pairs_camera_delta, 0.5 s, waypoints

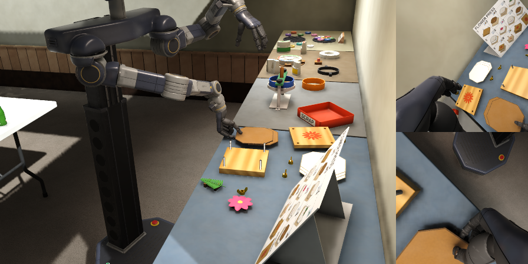R 179 11 1757, 86 51 7, -48 74 47, 5, tips 15 33 124, 15 62 126, 6 44 74, -10 40 66, -21 39 59. L 210 -357 1617, 5 90 43, -72 -27 64, 96, tips 15 12 123, 21 -106 124, 4 -106 125, -13 -107 122, -28 -104 102. Base. Camera 1658, -5 -90 -44

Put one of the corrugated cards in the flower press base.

R: position x=-4 y=-9 z=-4 rotation rx=-2.7 ry=+6.0 rz=-11.0 grip=-5 thumb thumb_x=+0 thumb_y=+9 thumb_z=+0 index index_x=+2 index_y=-11 index_z=+0 middle middle_x=+0 middle_y=+0 middle_z=+0 ring ring_x=+0 ring_y=+0 ring_z=+0 little little_x=+0 little_y=+0 little_z=+0 | L: position x=+0 y=+0 z=+0 | base forward=+0 left=+0 turn_left=+0.0
